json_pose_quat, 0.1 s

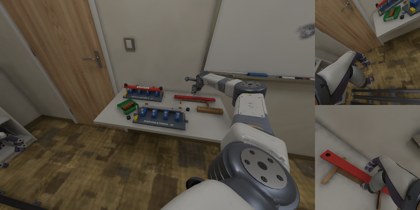R 500 -791 45, 1 0 -100, 62 -78 0, 45, tips 15 17 124, 23 77 125, 6 77 125, -10 41 66, -21 39 60. L 591 202 156, 0 0 -100, -84 54 0, 41, tips 15 -19 124, 24 -75 125, 7 -75 126, -10 -40 66, -21 -39 60. Base. Head -41 37. Camera 116 -57 527, 60 -52 -61, -66 -75 0
{"right": {"position": [0.500, -0.791, 0.045], "rotation": [0.001, -0.944, -0.329, -0.003], "gripper": 0.045, "thumb": [0.015, 0.017, 0.124], "index": [0.023, 0.077, 0.125], "middle": [0.006, 0.077, 0.125], "ring": [-0.010, 0.041, 0.066], "little": [-0.021, 0.039, 0.060]}, "left": {"position": [0.591, 0.202, 0.156], "rotation": [0.002, -0.479, 0.878, -0.001], "gripper": 0.041, "thumb": [0.015, -0.019, 0.124], "index": [0.024, -0.075, 0.125], "middle": [0.007, -0.075, 0.126], "ring": [-0.010, -0.040, 0.066], "little": [-0.021, -0.039, 0.060]}, "base": [0.000, 0.000, 0.000], "head": [-0.715, 0.654]}

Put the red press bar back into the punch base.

{"right": {"position": [0.497, -0.806, 0.044], "rotation": [-0.002, -0.944, -0.329, -0.002]}, "left": {"index": [0.024, -0.074, 0.125]}, "head": [-0.713, 0.655]}
